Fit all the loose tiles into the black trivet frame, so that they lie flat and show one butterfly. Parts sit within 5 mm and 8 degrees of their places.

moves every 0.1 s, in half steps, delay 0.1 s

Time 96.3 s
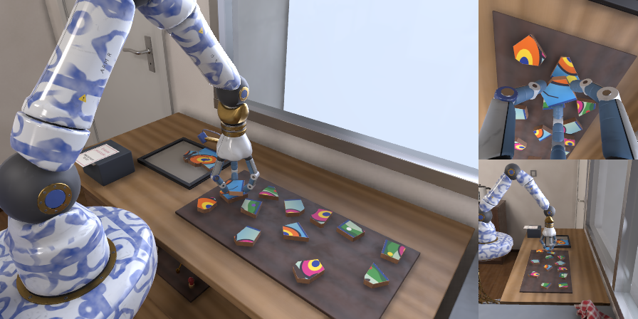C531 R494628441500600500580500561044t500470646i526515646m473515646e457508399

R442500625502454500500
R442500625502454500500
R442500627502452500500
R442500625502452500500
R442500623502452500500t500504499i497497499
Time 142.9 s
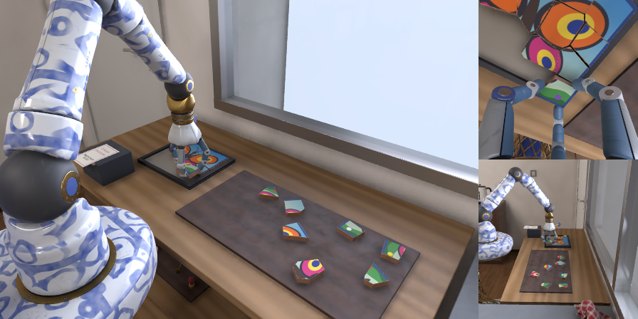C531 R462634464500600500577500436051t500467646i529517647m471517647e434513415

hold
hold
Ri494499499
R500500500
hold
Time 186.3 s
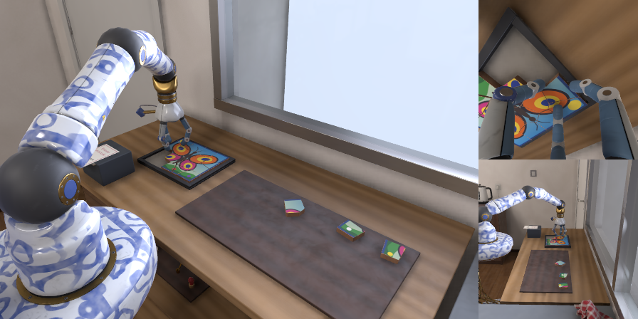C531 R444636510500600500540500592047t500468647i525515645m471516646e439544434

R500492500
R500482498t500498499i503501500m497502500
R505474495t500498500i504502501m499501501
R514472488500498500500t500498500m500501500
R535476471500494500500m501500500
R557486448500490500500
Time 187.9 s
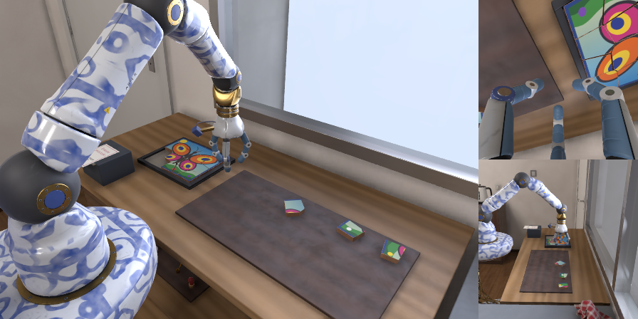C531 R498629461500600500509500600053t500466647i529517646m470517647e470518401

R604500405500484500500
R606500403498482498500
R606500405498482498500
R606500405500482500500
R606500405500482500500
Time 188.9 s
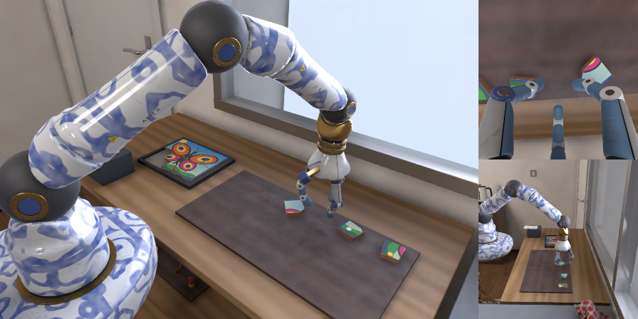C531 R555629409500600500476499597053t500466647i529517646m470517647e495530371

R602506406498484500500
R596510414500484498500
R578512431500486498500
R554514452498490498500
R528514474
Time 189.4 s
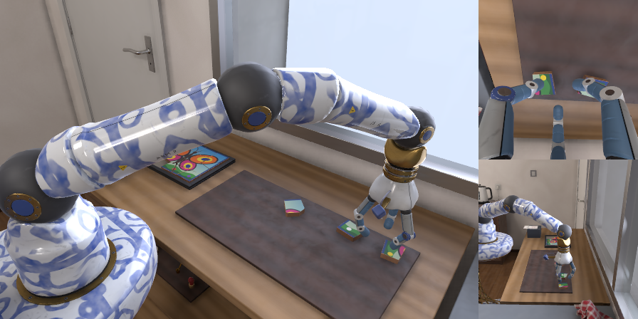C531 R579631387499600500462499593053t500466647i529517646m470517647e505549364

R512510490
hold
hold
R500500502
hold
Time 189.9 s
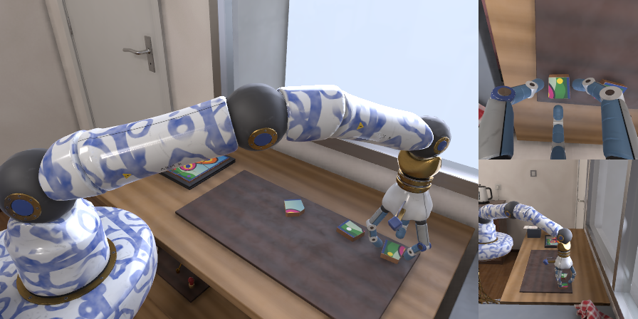C531 R582633385500600500461500592053t500466647i529517646m470517647e506551364

R500500500
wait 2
R500502500
R500504500
R500508502
R500508502
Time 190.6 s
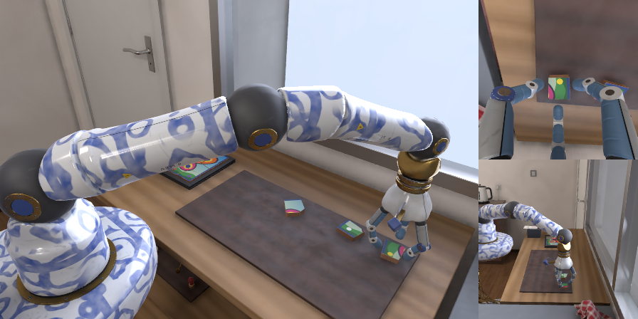C531 R582634385500600500461500592053t500466647i529517646m470517647e506552364

R500508502
R500510500
R500510500
R500510500
R500508500t500506500i496498500m504498500
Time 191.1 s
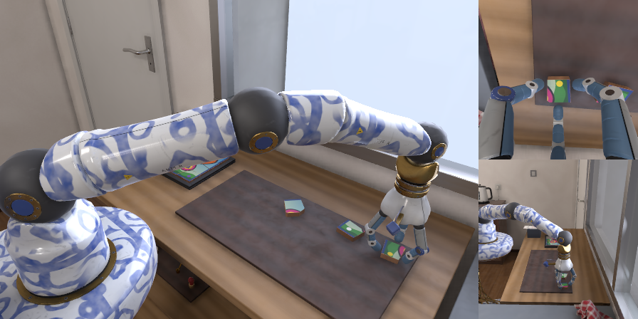C531 R582636385500600500461500592053t500466647i529517646m470517647e506553365

R500508500
R500506500t500506500i496498500m504498500
Rt500504500i496497500m504497500
Rt500502499i498498499m502499499
Rt500504498i496497498m505497498
hold
Rm504498499
hold
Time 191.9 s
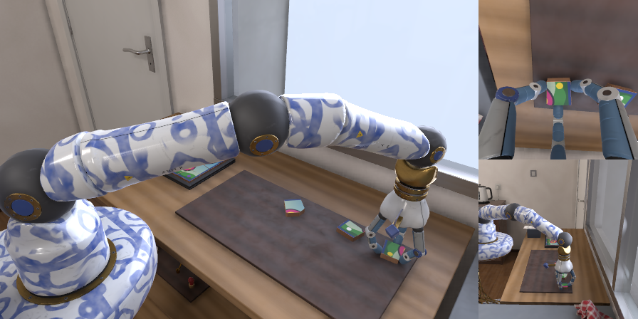C531 R582638385500600500461500592042t500472646i526515646m474515646e507554365

R500492500
R500482500
R496468501500498500500
R491458505500496500500
R477460517500492500500
R454474533500486500500
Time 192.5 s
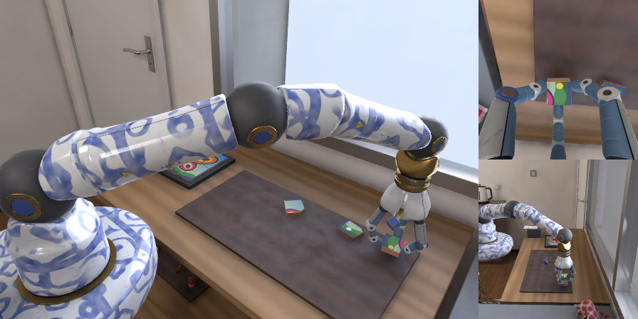C531 R581632386500600500460500592042t500472646i526515646m474515646e505550364

R427486551500480500500
R407492564502474500500
R394496573502470502500
R389498576500470502500e461440514
R388498580500468502500
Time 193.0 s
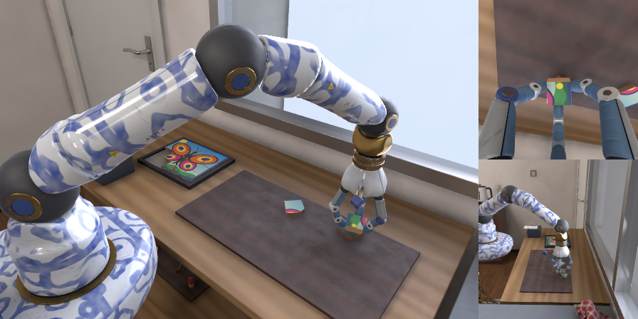C531 R561628399501600500443500582042t500472646i526515646m474515646e496530366

R389498578500468502500
R389498578500468502500
R389498578500468502500
R389498576502470502500
R391498576502470502500
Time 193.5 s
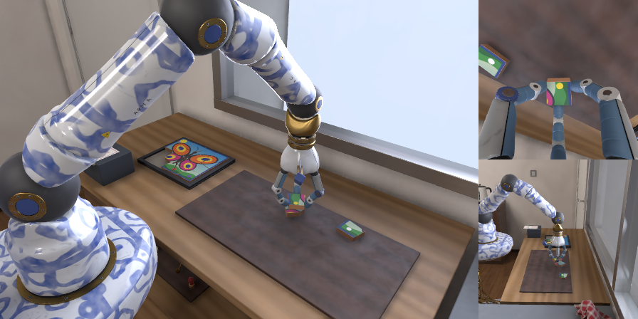C531 R528628422501600500420501560042t500472646i526515646m474515646e484516375

R391500576500468500500
R389500576500468500500
R389498576500470502500
R389498576500470502500
R391500576502468502500
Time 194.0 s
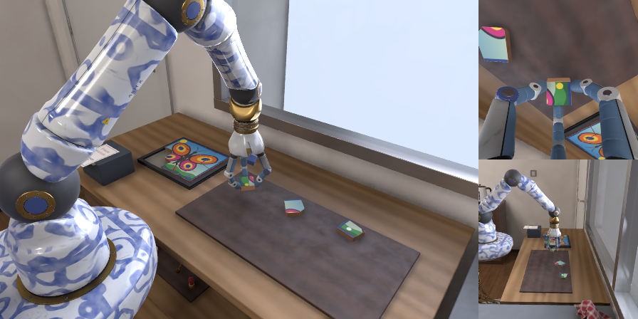C531 R499628443501600500406501534042t500472646i526515646m474515646e475513387

R391500574502468502500
R389500574500470502500
R389498576500470500500
R389498576502468500500
R391500576502468500500
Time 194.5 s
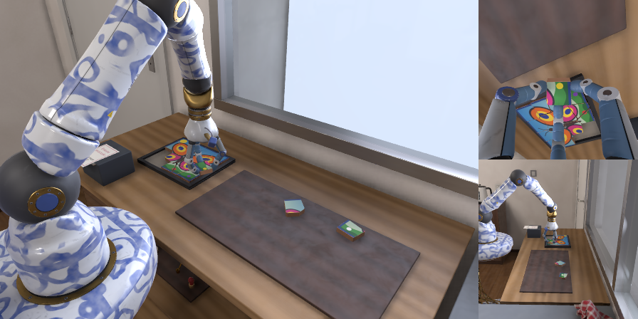C531 R469628463501600500400501505042t500472646i526515646m474515646e466516402

R393502574500470502500
R396508571500472502500
R410514561502476500500
R432520546502480500500
R457520530502488500500
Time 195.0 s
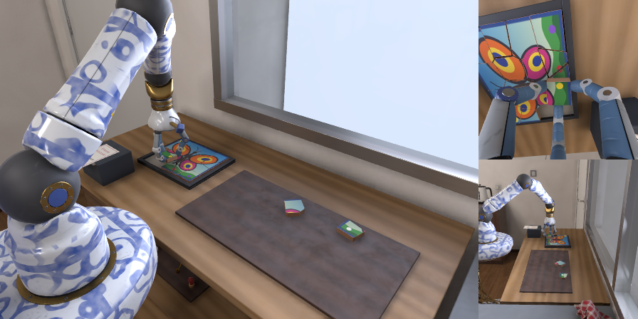C531 R444630480500600499402500481042t500472646i526515646m474515646e459523415

R480518513502494500500
R493510503
hold
R502500500
hold
hold
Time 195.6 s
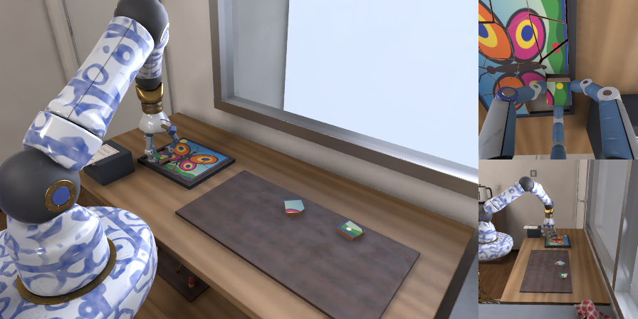C531 R438634484500600500403500475042t500472646i526515646m474515646e456527419

hold
R502500498
R504502499500502500500
R506504501500504500500
R504506501
R502506500
R500508500
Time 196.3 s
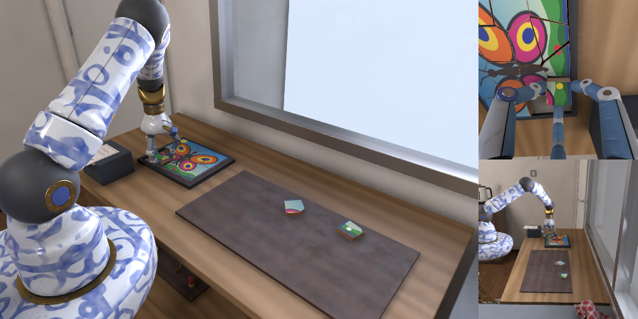C531 R439635485500600500403500477042t500472646i526515646m474515646e457527419

R500508498
hold
R500500500
hold
Rm504497498
hold
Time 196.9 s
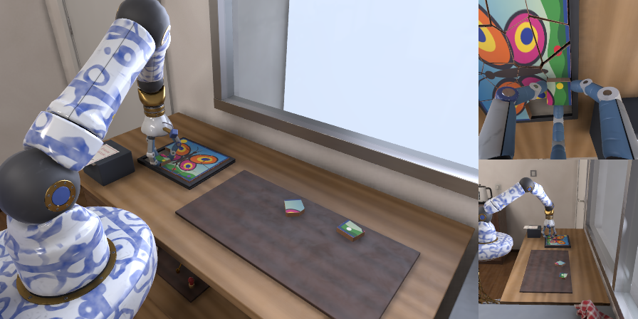C531 R439636484500600500403500477042t500472646i526515646m475515646e457528420

hold
hold
Rt500502500i496498499m503498499
R500502500t500501500i498499500m501499500
Rt500499500i501500500m499500500
Ri501500500m499501500
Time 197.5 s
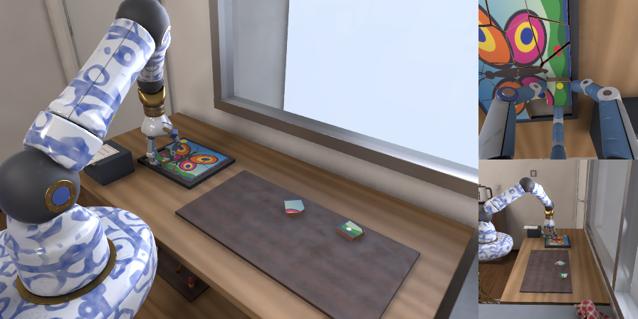C531 R439636484500600500403500477043t500472646i526516646m474515646e456528420

Rt500498500i501501500m499501500
hold
hold
hold
Rt500498501i499499500
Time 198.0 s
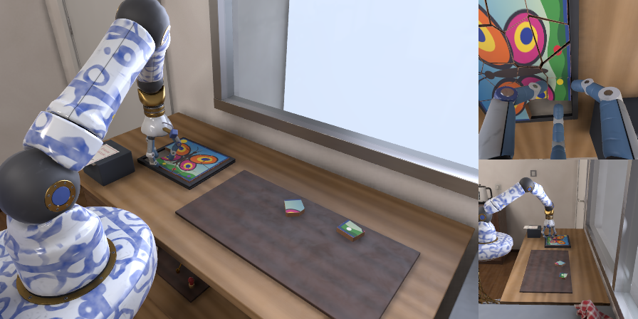C531 R439636484500600500403500477044t500471646i527516646m473516646e456528420

Rt500497501
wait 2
R498496500491500493500t500497501
R494490499484500485500t500496501
R492490499480500483500t500498500i501500500
R494494497482500483500m499500500
R496502499488500488500i502500500
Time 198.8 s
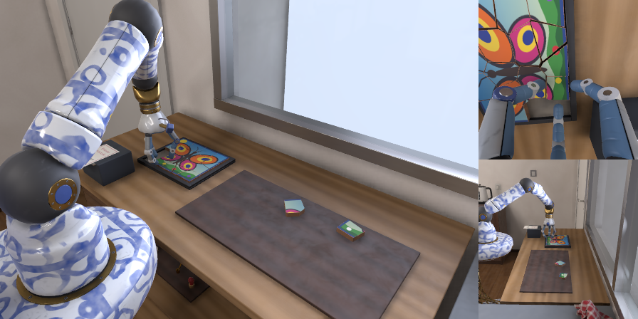C531 R439634484510599489403507477047t500468647i526516646m473516646e450531425

R498508500
R500510498
R500510498
R502506498
R507502495
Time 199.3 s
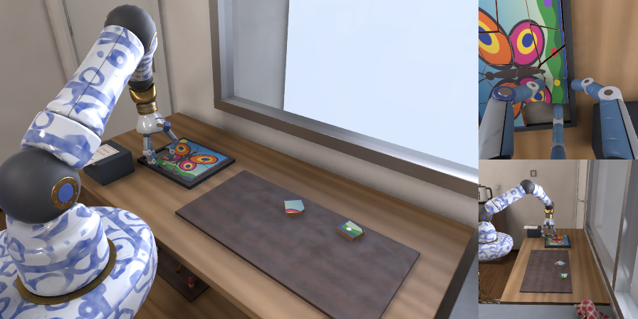C531 R438636484514598485403510477048t500468646i528516646m472516646e448532426

R509500493
R507500493
hold
hold
Rm500500501
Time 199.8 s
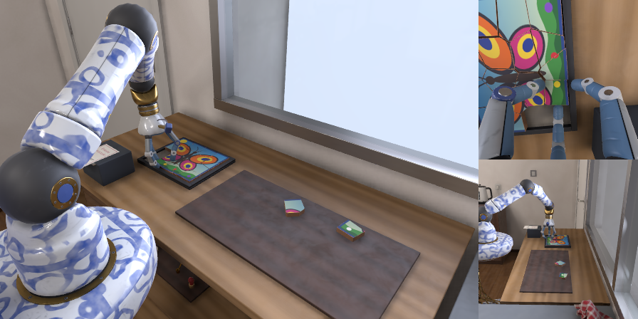C531 R440637482514598485403510477049t500468646i528516646m471517647e449532426

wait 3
R502488500505500505500t500500501
R502478498509502507500t500496500i503502500m498501499
R509468493514504512500t500494500i505503500m495503499
R516464488516506515500
R540470474516512515500
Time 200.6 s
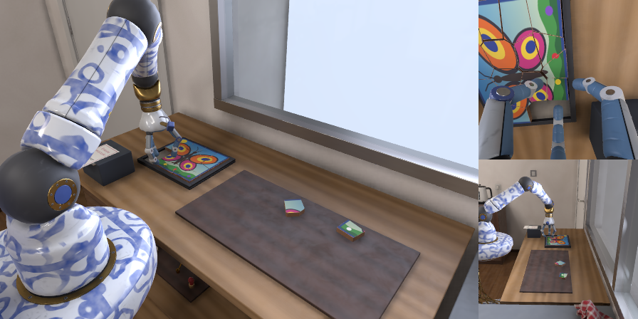C531 R441632482507600493402505479056t500463647i531518646m469518646e452527421

R569484460512520512500
R596494444507530507500
R614498433502536502500
R623498428498538500500
R625500426498538500500
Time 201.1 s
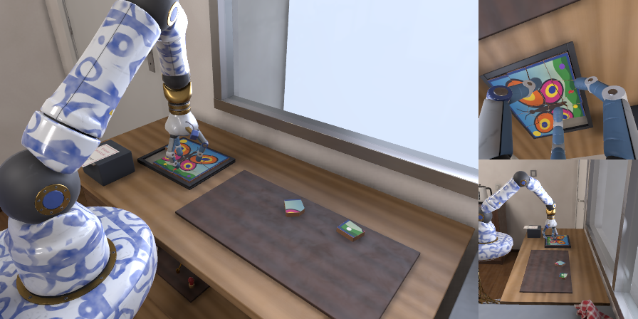C531 R464629468500600501400500504061t500462647i533519646m467519646e464517405

R625500426498538500500
R625500426498540500500
R624500428500540500500
R625500426500540500500
R625500426498538500500
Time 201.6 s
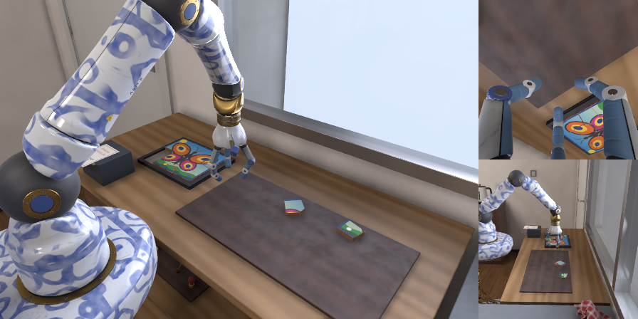C531 R500629447499600501410499543061t500462647i533519646m467519646e476515389

R625502426498538498500
R620504430498538498500
R612508432500534498500
R589514445500528500500
R562516463500520500500
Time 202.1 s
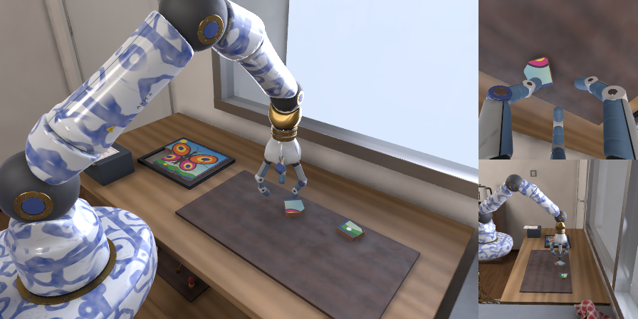C531 R531630429499600500428499570061t500462647i533519646m467519646e486521380

R534514479498510498500
R513510492498504498500
R504504499
R500502500
hold
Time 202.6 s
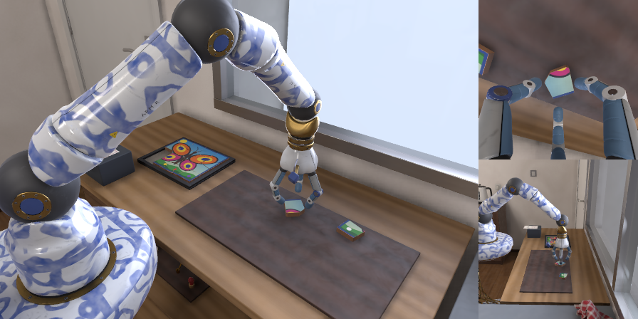C531 R535633426500600500432500573061t500462647i533519646m467519646e489523380

hold
hold
R500502500
R500506498
R498508498
R499508496
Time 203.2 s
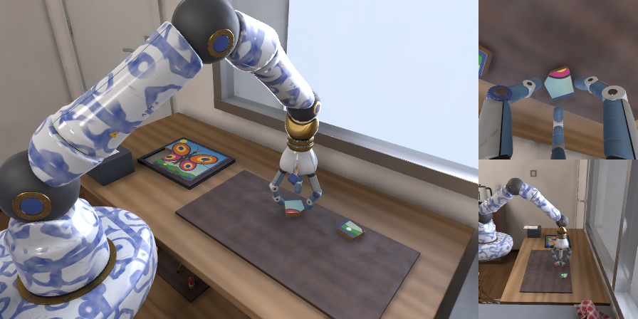C531 R535634426500600500432500573061t500462647i533519646m467519646e489524380

R499508496
R498510498
R498510500
R500508500
R500508500t500505500i496498500m504498500
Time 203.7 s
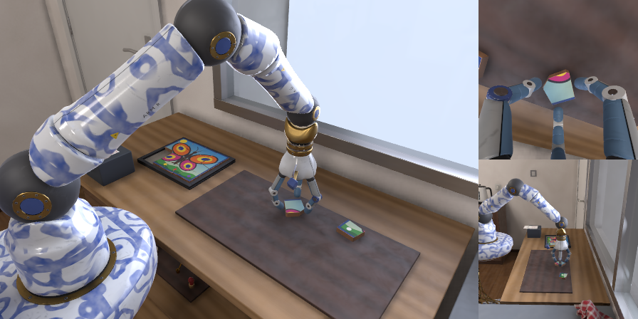C531 R535636425500600500432500573061t500462647i533519646m467519646e489525380

R500508500
R500508500t500505500i496498500
Rt500505500i496498500m504498500
Rm504498500
Rt500501500i499499500m500499500
Rt500503499i495497499m504497499
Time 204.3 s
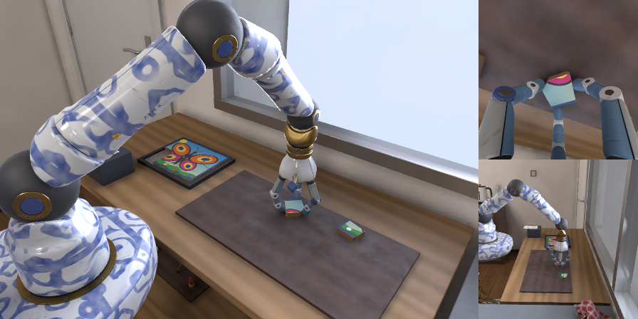C531 R535638425500600500432500573051t500467647i529517647m470518647e490526380

hold
Rt500505499m506497499
R500492500
R500480500
R498466502
R491456507500498500500i495496498
R475460518500494500500
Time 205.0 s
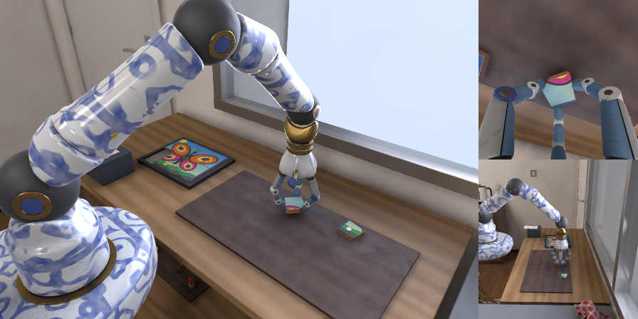C531 R535634425500600500432500573050t500468647i528517647m471517647e489523379

R454472535500490500500
R429486556500484500500
R406496572500478500500
R394498583500474502500
R389498586500474502500
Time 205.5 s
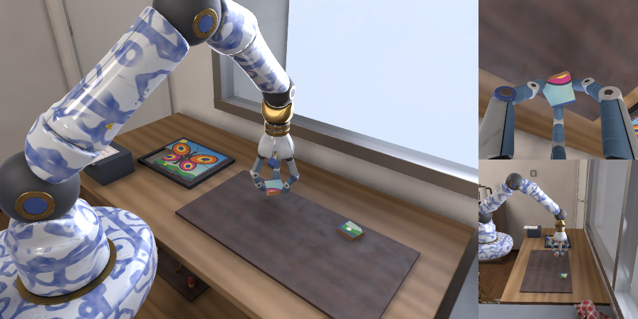C531 R517628439501600500422501562050t500468647i528516646m471517647e479517387

R389498586500474500500i495497499m504496499
R388500584500474500500
R387500586502474502500
R389498586502474502500
R392498584500474500500
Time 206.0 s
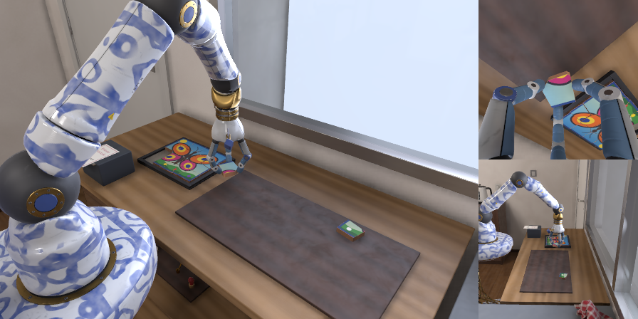C531 R490628460500600500410500544050t500468647i528516647m471517647e472517398

R390500584500474500500
R390500584502474502500
R390500584502474502500e465534557
R392502582502476500500e462540561
R394508581502476500500
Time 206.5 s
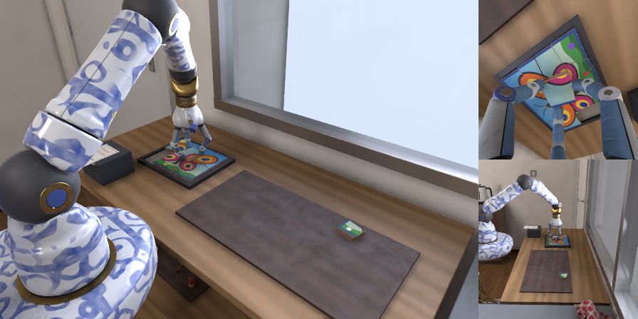C531 R460628483500600500402500520050t500468647i528516647m471517647e461524414

R408514569502478500500
R433522552500484500500
R459522532502490500500
R481516515
R495508505502498500500
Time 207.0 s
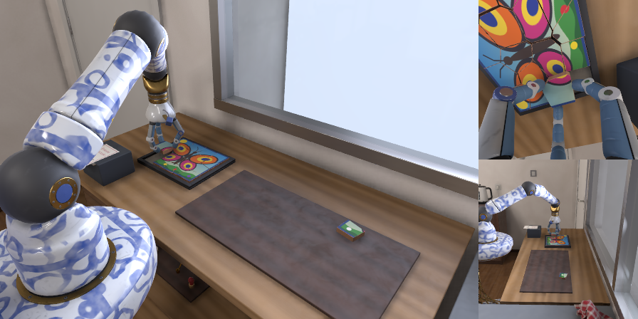C531 R438633499500600500400500503050t500468647i528517647m471517647e451536427

hold
hold
R500500498
hold
hold
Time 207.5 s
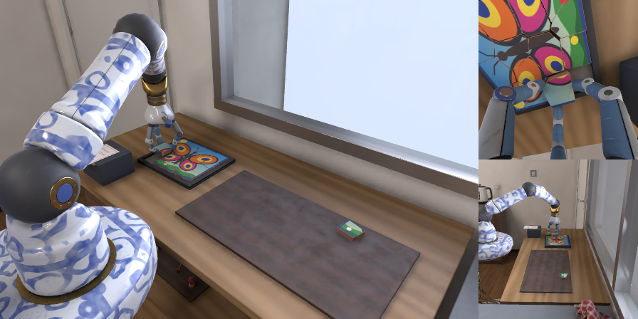C531 R438634500500600500400500503050t500468647i528516647m471517647e451536428

hold
R500500500m505497498
R498504502
R498508502
R498510500
R500508500
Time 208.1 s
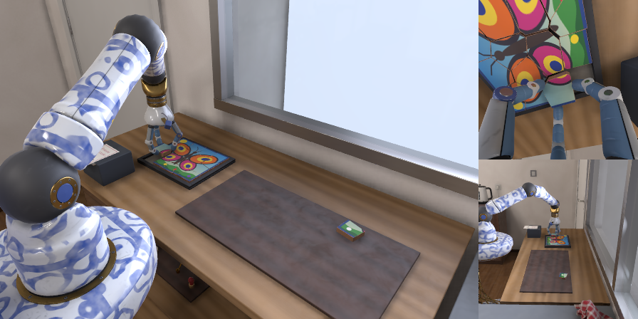C531 R438635500500600500400500503050t500468647i528516647m471517646e451537428

R504504503500498500500
hold
hold
Rt500502499i498498499m503498499
Rt500499500i499500500m500499500
Ri501500500m499500500
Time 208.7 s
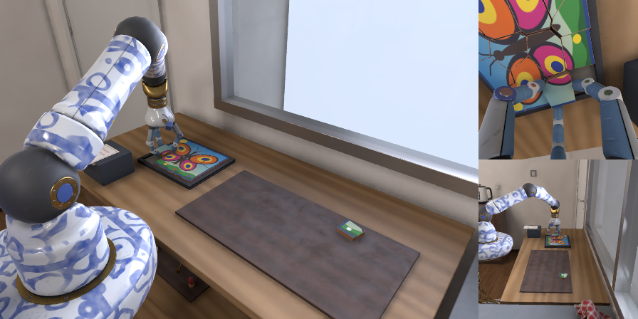C531 R438636500500600500400500502050t500468647i529517647m471517646e451538429

Rt500498500i501501500m498501500
Rt500497500i502501500m498501500
Ri502501500m498501500
Rt500497500i502501500m499501500
Rm501500500
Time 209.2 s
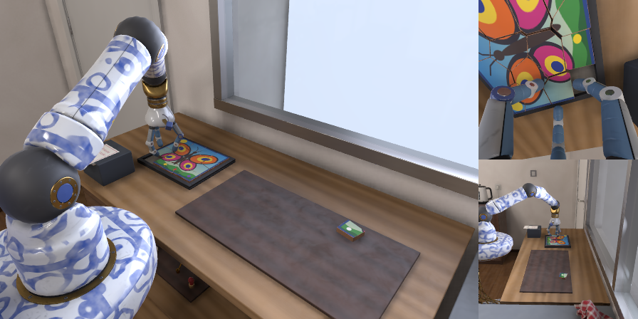C531 R438636500500600500400500502057t500464647i531518647m468519647e451538429

Rm501500500
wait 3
R500492500t500499501
R502482498
R505472495500502500500
R514468490500506500500t500501500
R532474475500516500500t500501499
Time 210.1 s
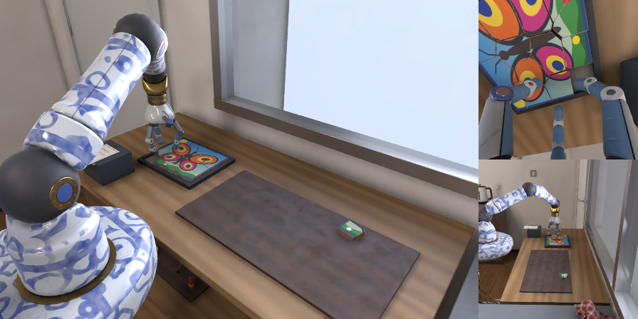C531 R439632500500600500400500502057t500463647i531519647m469519647e451536427

R555484456500526500500
R581494438500536500500
R595498426498542500500
R602498419498546502500
R604498417500548502500
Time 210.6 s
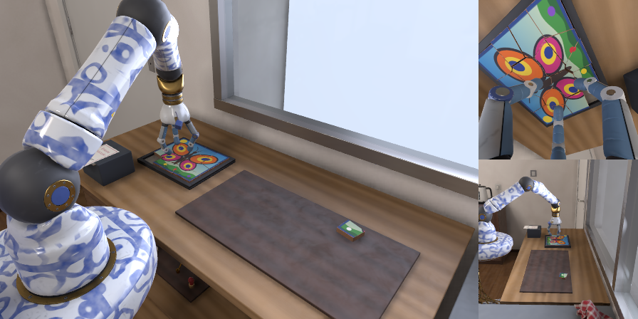C531 R455629487500600500404500528057t500464647i531519647m469519647e459525417

R606500417500548500500
R604500417498548500500
R606500417498548500500
R606498417498546500500
R604500417498546500500
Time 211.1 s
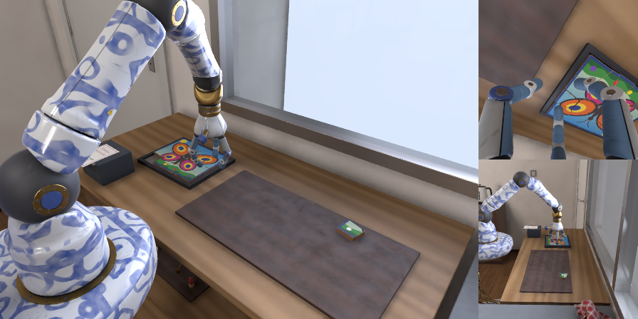C531 R484629465500600501426500568057t500464647i531519647m469519647e468517402

R604500417498548500500
R606500417498548500500
R606500417500548500500
R606500417500548500500
R604500417498548500500
